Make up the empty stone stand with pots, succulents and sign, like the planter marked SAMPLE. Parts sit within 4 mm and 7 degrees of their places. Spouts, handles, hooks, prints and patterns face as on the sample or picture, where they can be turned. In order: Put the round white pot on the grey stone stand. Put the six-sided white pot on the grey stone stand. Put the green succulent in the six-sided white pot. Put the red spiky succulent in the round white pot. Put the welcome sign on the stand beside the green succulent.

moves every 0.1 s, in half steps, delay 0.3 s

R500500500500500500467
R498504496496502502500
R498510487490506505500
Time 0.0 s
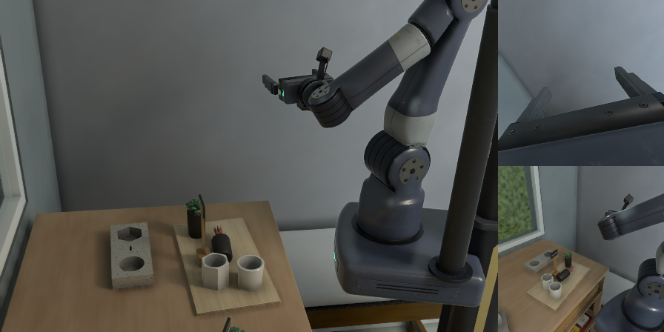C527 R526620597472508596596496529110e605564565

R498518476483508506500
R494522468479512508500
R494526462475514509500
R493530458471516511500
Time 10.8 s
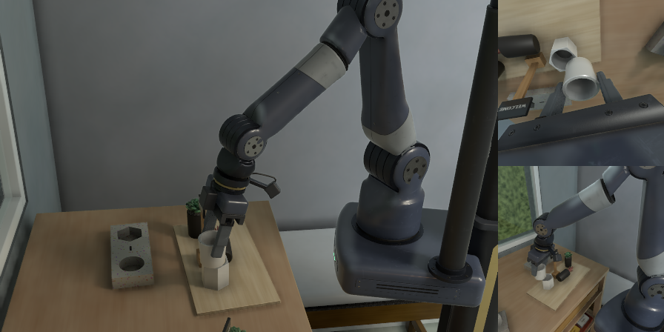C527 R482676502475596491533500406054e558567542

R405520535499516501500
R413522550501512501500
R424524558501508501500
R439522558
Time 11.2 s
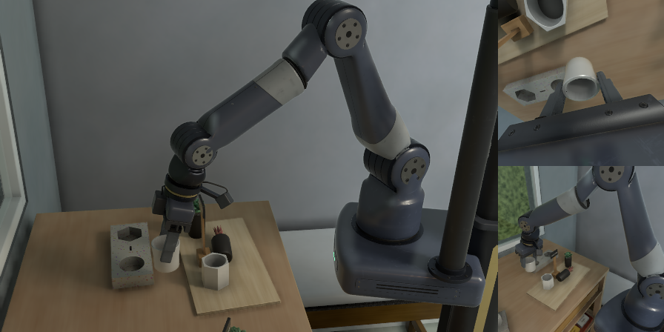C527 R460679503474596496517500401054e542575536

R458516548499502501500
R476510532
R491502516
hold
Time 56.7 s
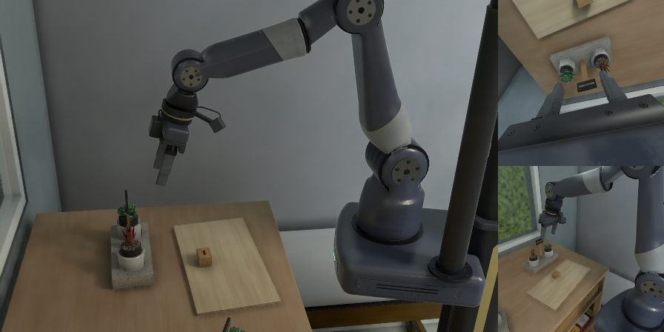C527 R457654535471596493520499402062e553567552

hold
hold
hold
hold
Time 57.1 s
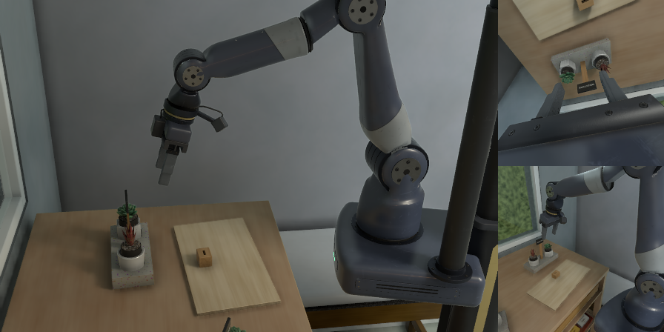C527 R458654535471596494520499402062e553567552

hold
hold
hold
hold
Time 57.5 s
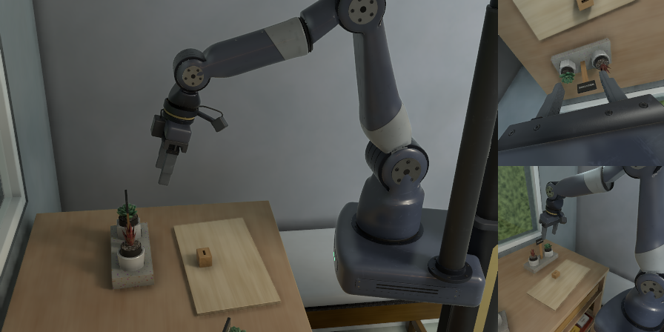C527 R458654535471596494520499402062e553567552

hold
hold
hold
hold
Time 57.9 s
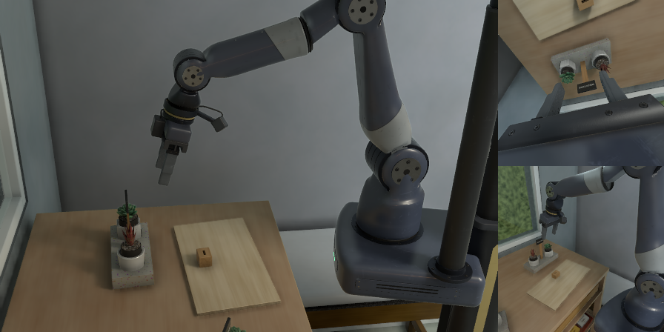C527 R458654535471596494520499402062e553567552

done
